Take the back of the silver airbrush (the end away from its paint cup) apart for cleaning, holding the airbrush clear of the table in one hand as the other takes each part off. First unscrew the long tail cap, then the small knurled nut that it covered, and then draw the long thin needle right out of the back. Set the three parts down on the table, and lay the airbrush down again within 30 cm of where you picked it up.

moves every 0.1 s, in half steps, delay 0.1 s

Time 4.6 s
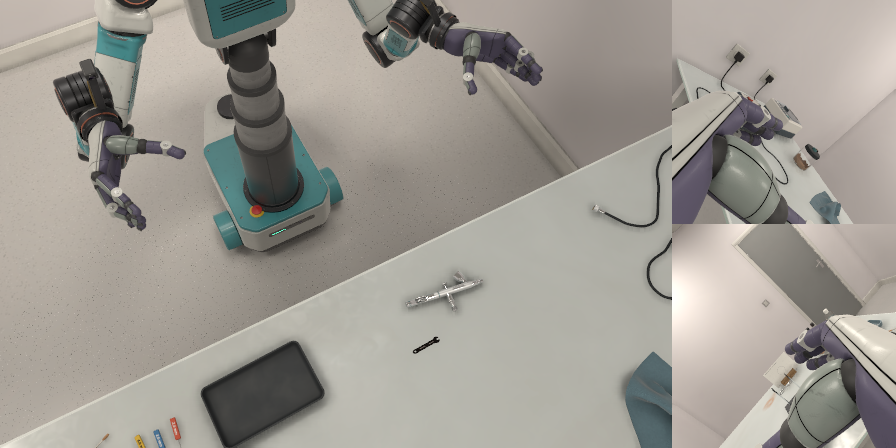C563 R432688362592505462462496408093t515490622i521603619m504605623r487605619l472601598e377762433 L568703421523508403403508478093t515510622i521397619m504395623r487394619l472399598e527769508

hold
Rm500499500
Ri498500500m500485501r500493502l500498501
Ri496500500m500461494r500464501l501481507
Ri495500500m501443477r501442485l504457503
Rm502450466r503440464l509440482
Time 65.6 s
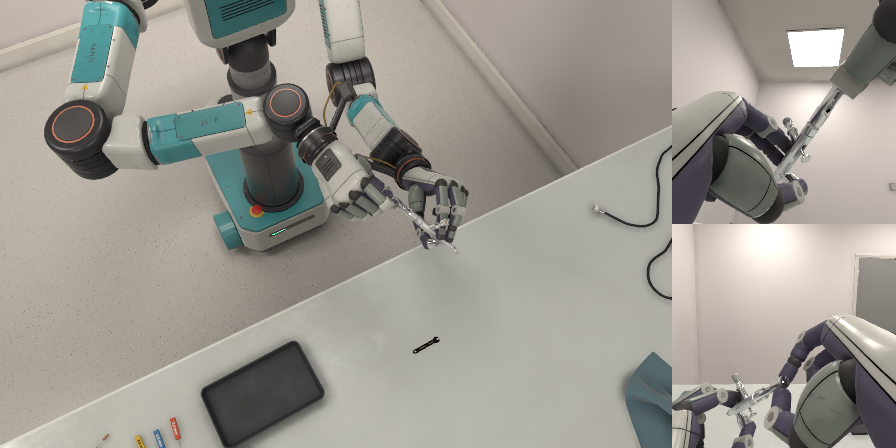C563 R519700357576556466508441420000t518537604i521556604m507532570r492529565l483531557e399697388 L535712352500512401443582510021t516471622i524435622m506435622r492471564l483469556e504763472

R502496500442458525500
R502498500442456525500t502509494i500490493m500500499r499500498
R502496500442456525500
R500496502442458525500
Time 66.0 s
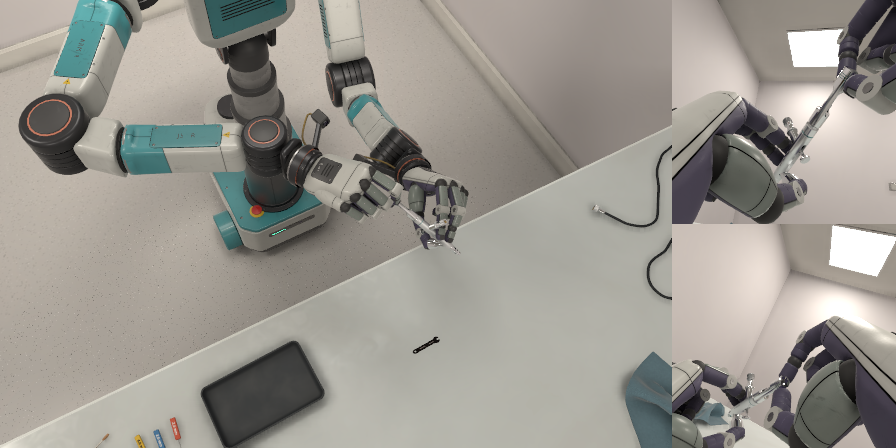C563 R519699357576555466542418461000t518537604i521556604m507532570r492529565l483531557e390694388 L535712352500512401443582510021t515471622i524435622m507434622r492471564l483469556e504763472

R501496504442458525500
R502498502442458525500
R502498502444456525500
R501498504444456525500
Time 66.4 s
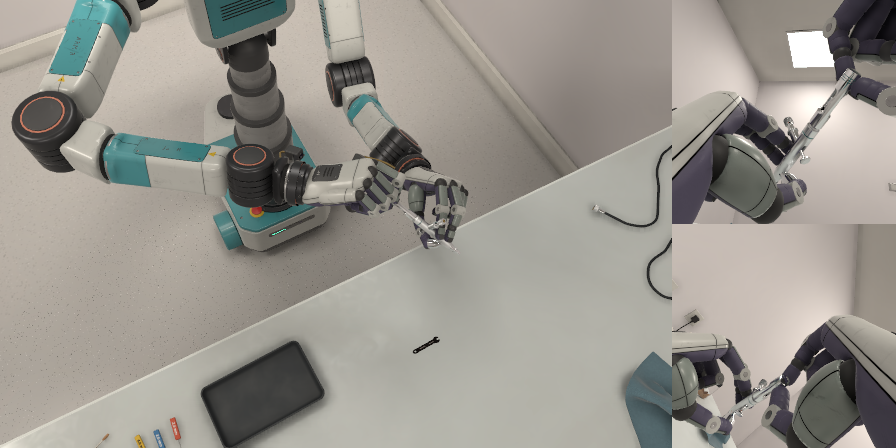C563 R519699357576555466562423515000t520537604i519556603m507532569r492529565l483531557e389693389 L535712352500512401443582510021t515471622i524435622m507434622r492471564l483469556e504763472

R503498506442458525500t499509495i502491495e531500496
R501498504442458525500
R501500504444458525500
R501498504444458525500
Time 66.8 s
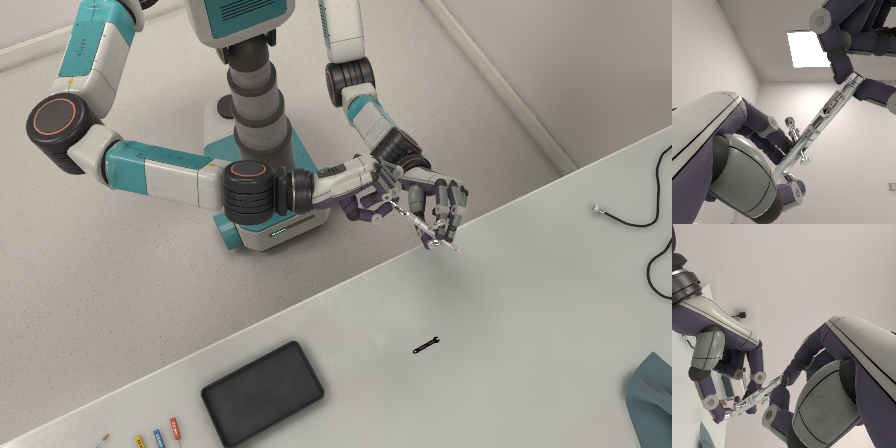C563 R519698357576555466561454564000t520537604i519556603m507532569r492529565l483531557e396692388 L535712352500512401443582510021t513471622i524435622m507434622r492471564l483469556e504763472

R501498506442458527500t499510494i502491494
R499500504442458527500t500507497 Lt506477491i499508498m499513496
R499500504442458527500t500504499i501497498l501500500
R499500504442458527500t500505498i501496498r500500498
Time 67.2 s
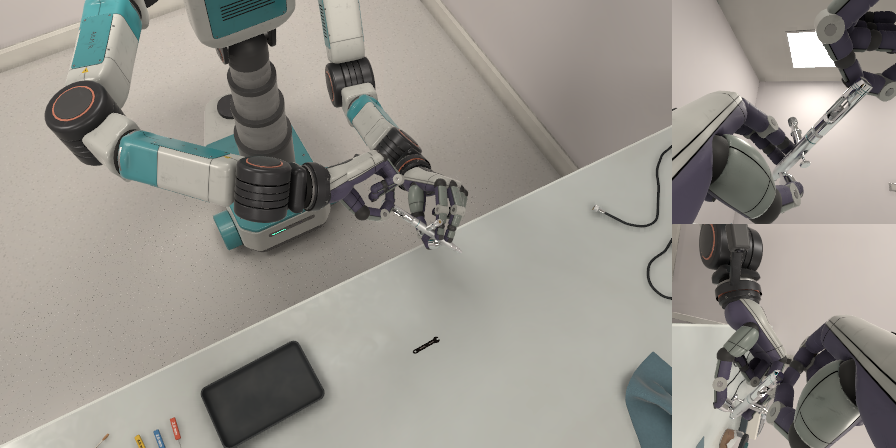C563 R520698357577555467540500592000t518541602i520551601m507532569r492529565l483531557e406685387 L535712352500512401444582510021t512471622i524436622m507434623r492471564l483469556e504763472

R499500504444460525500t500506496i501494496 Lt508476491m499513495
R500498502466476516500t501508495i501493495
hold
hold
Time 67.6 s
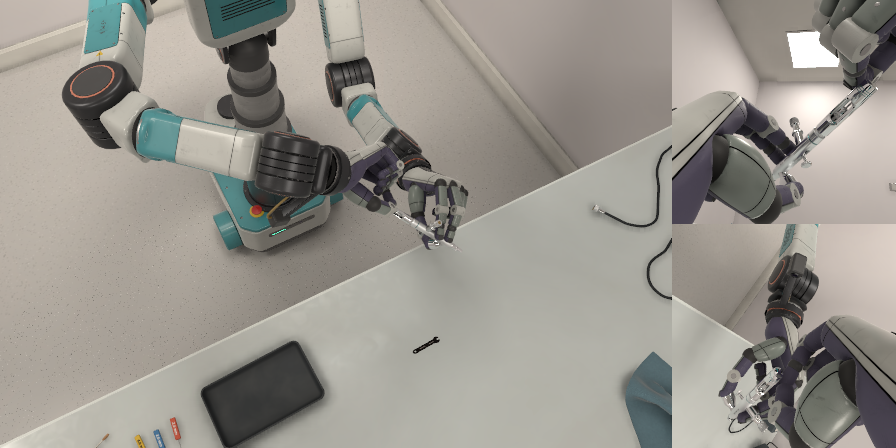C563 R520698358577555467511540591000t518542603i520551601m507532569r492528564l483531556e415677389 L535712352500512401444582510021t512471622i524436622m507434623r492471564l483469556e504763472

R500498500500500500500t501507496m500500501r500501499l500500501 L500498500500500500500t509476490i498508498
R500498502t500500499i500501499m500500505r500500503l500500502 L500498502
Rt499491502i498513503m500502511r500501506l500500509
Rt499485502i498519504m500502512r499502512l500501512
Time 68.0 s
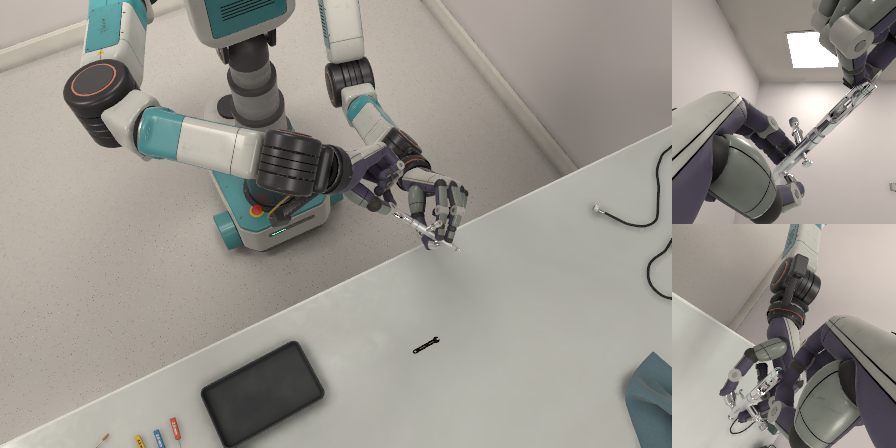C563 R520698358577555467510540591000t518541603i520552601m507532571r492529565l483531557e415676389 L535712352500512401444582510021t512471622i524436622m507434623r492471564l483469556e504763472

Rt499486502i497518504m499503511 Lt510475490
Ri499510501r499502506l500501506 Lt506476491
Rt500497499i499502500
Ri500499500m500501502l500501502 Lt502476490m499510496
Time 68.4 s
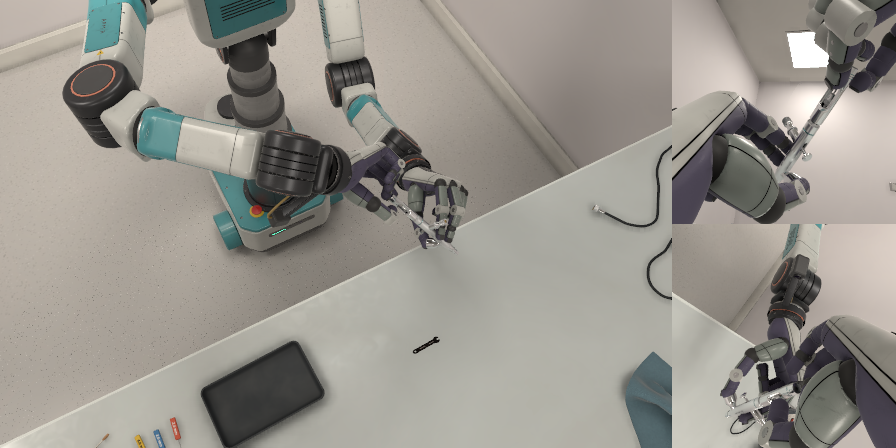C563 R520698358577555467511540591012t517526605i517571605m506535585r491531577l482531568e415676389 L535712352500512401444582510021t518471622i523435622m507435622r492471564l483469556e504763472

Rl500501502
Rm500501501
hold
Lt501476490
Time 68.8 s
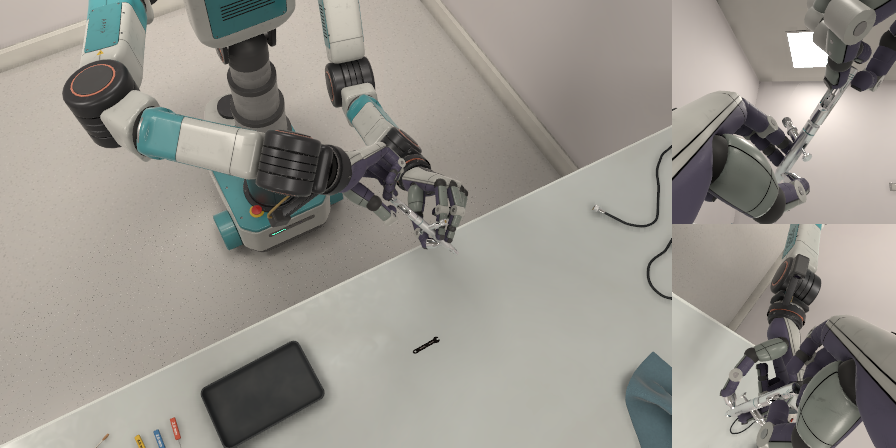C563 R520698358577555467511540591012t517526604i517571605m506536587r491532578l482532570e415676389 L535712352500512401444582510021t518471622i523435622m506435622r492471564l483469556e504763472

hold
hold
R502498500512510498500t500502501i500499500
R504496501527522493500t500501500i500500499
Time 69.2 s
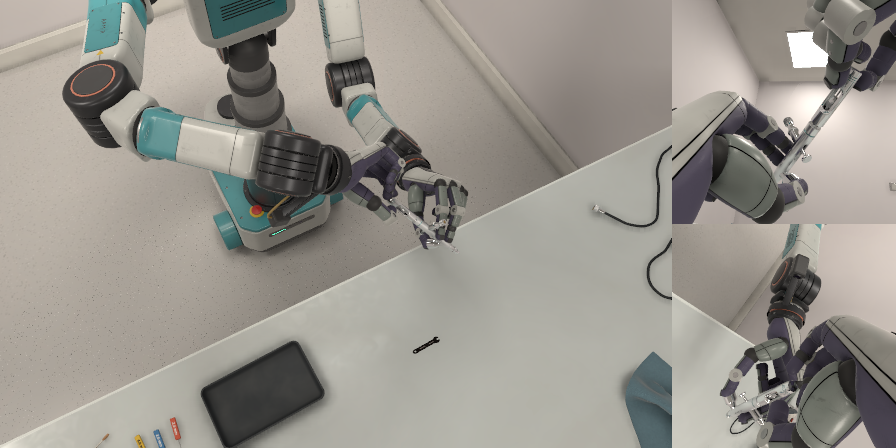C563 R520698358576555467512539591012t517526604i517571605m506536587r491532578l482532570e415676389 L535712352500512401444582510021t516471622i523435622m506435623r492471564l483469556e504763472

R502494498540532487500t501504499i501497498m500499498r500499498l501500499
R502494500549540482500t500502500i500498500m500500501r500499500l500500501
R502496498559550477500t500501500i500499500m500500501l500500501
R502494498566556472500t500503499i500497499m500499498r500499497l501500499
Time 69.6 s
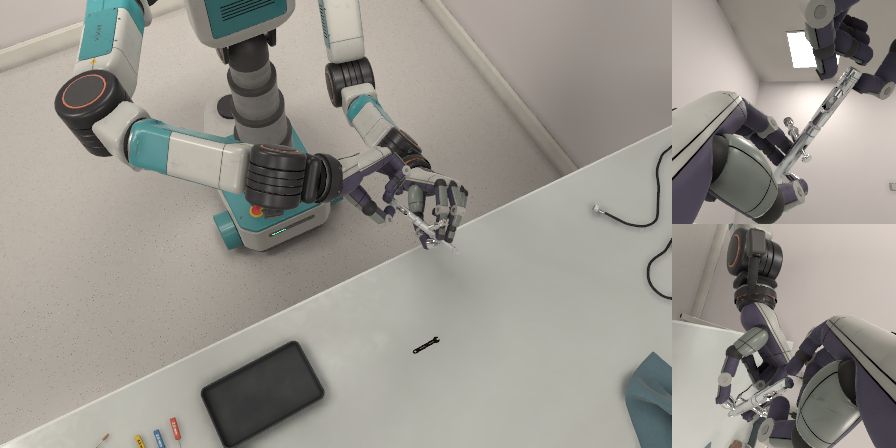C563 R521698357573559465540505592008t517529604i518569605m506536586r491531578l482532570e411681388 L535712352500512401444582510021t516471622i523435622m506435623r492471564l483469556e504763472

R498496500569558468500t501500500i500499500m500501500r500500499l501501501
R496498499569556466500t501500500i500499500l501501500
R498500500567556466500t501504499i501495499m500499497r500499497l501500498
R500500500567558466500t500499500i500502500m500500501r500501500l500500501 Lt501476491
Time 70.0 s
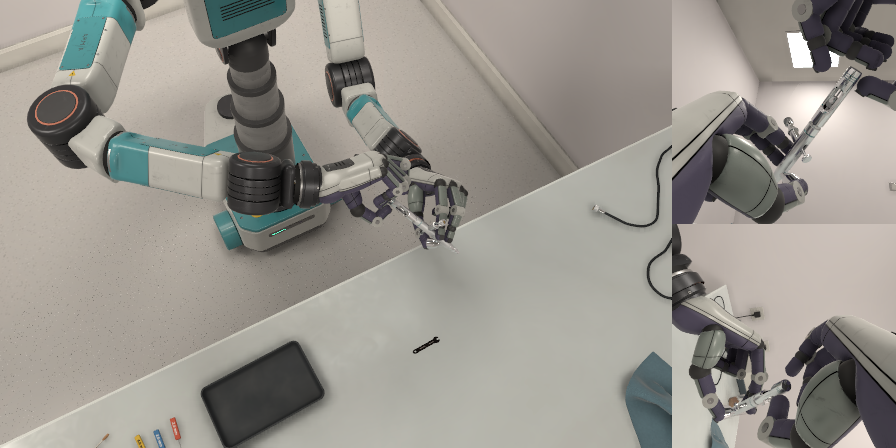C563 R520697357571561465568451555007t518530603i518568604m506536586r491531578l482532569e398688387 L535712352500512401444582510021t516471622i523435622m506435623r492471564l483469556e504763472

R500498502567558464500t500502499i500498499m500499500r500500499l500500501
R498496502567558464500t499497501i499502501m500501502r500501501l500501502e491432509 Le498500500
R498498498569558464500m500501501
R499502496569558466500t500498501e524462503
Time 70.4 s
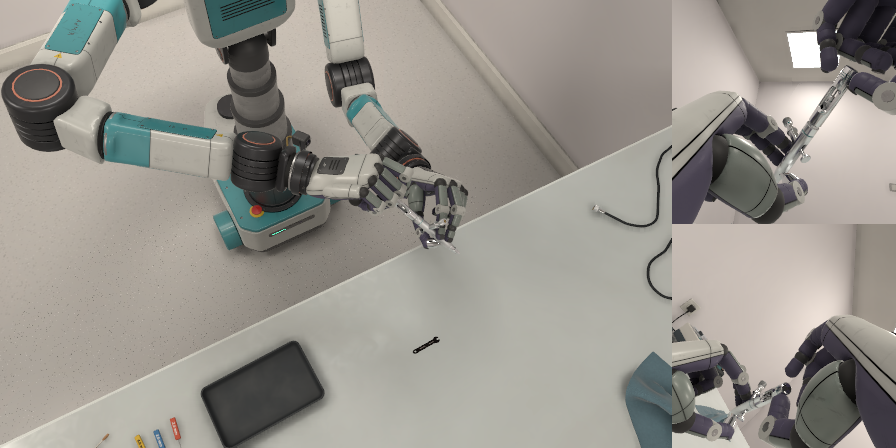C563 R520697357572560465561421490006t517530603i518567604m506536586r491532578l482532570e391679389 L535712352500512401444582510021t516471622i523435622m506435623r492471564l483469556e504763472

R498502498567558466500l500500501
R500500502567558468500
R500500502569558468500t500501500e551498496
R502498502569560466500
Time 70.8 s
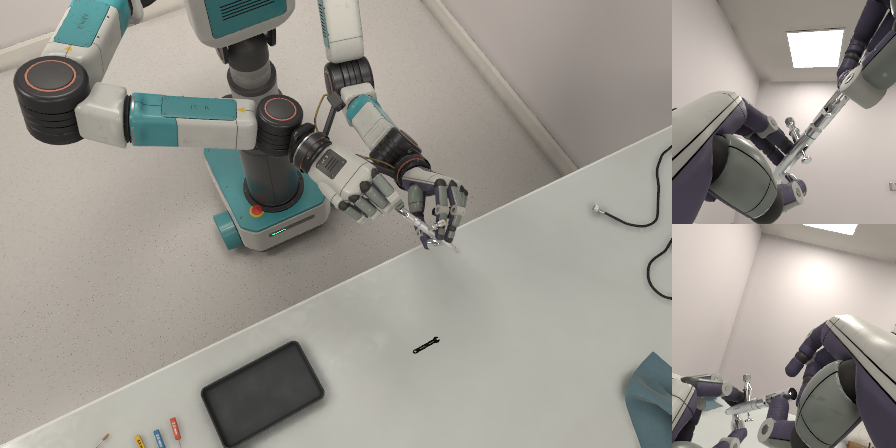C563 R519698357572560465522433430008t518528604i518568605m506536587r491532578l481532570e397674389 L535712352500512401444582510021t515471622i523435622m506434623r492471564l483469556e504763472

R503498504569558466500e565502498
R503498504569558466500 Le500498500
R501496504567558466500e564500504
R504502502569558468500
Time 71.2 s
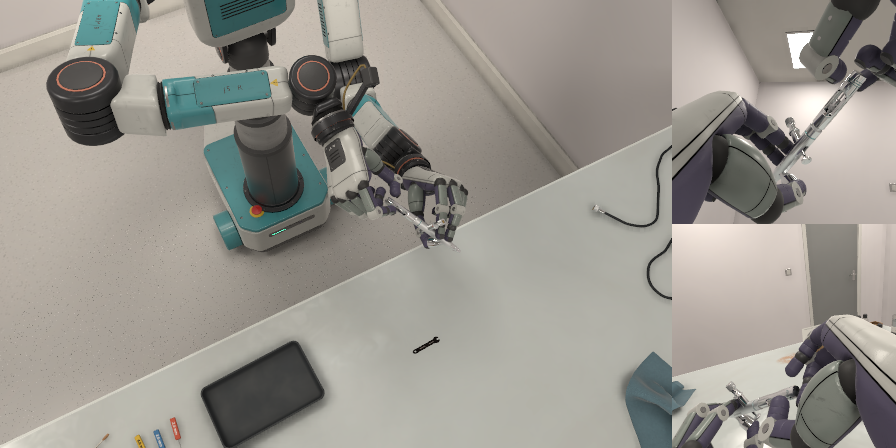C563 R519699357572560465466486407007t517529604i518568605m506536587r491532578l481532570e412675389 L535713352500512401444582510021t514471622i523435622m506434623r492471564l483469556e504764472

R504494502569558468500
R501498506567556468500
R501498504562552470500e541508507
R502500500556546473500 Le498498500
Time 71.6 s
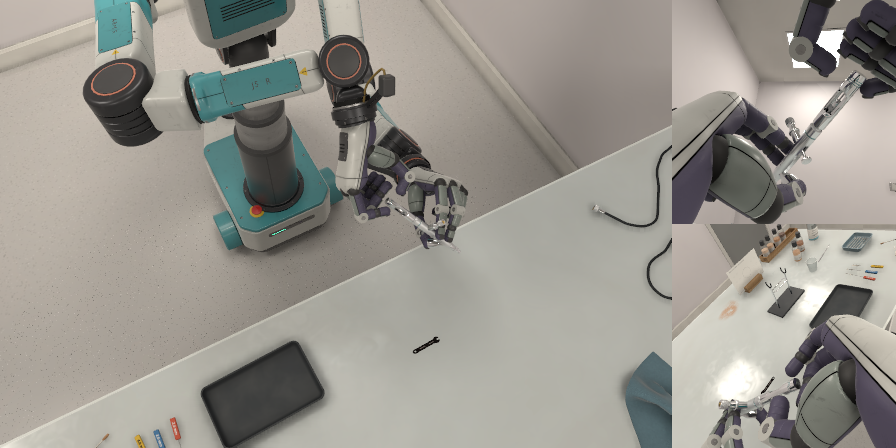C563 R520699358572560465437535431007t517529604i518568605m506536587r491532578l481532570e422677390 L535712352500512401444582510021t514471622i523435622m506434623r492471564l483469556e504764472

R502498502545538477500
R502500502535530482500e534546504
R500496500519516490500 Le502498500
hold
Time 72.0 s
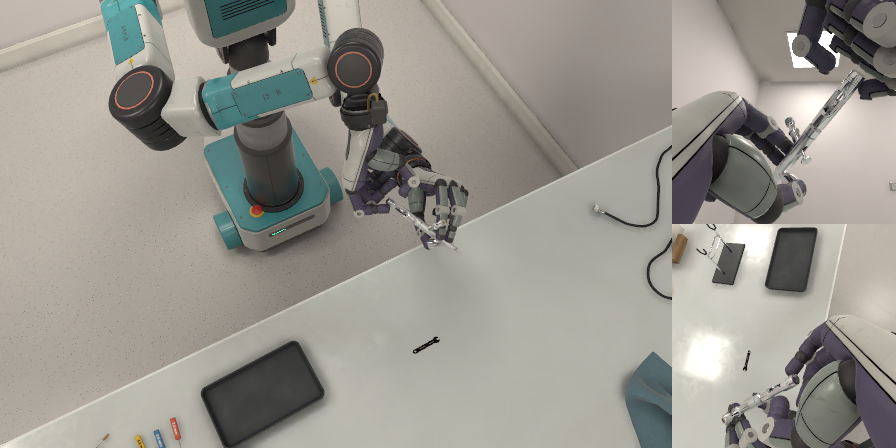C563 R520698358572560465430563466007t517529604i518568605m506536587r491532578l481532570e429682391 L535712352500512401444582510021t514471622i523435622m506434623r492471564l483469556e503763472

hold
R502496502498500500500
R500498502
hold
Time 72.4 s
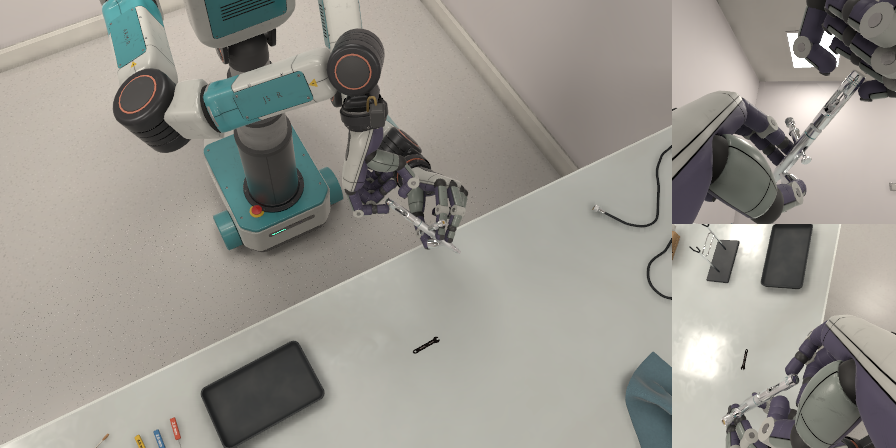C563 R520698358572560465430563466007t517529604i518568605m506536587r491532578l481532570e430684391 L535712352500512401444582510021t514471622i523435622m506434623r492471564l483469556e504763472

R498504500499498496500e496522498
R496508501499498492500e493536495
R494508501499498490500e489536495
R494506501497498490500e486534496
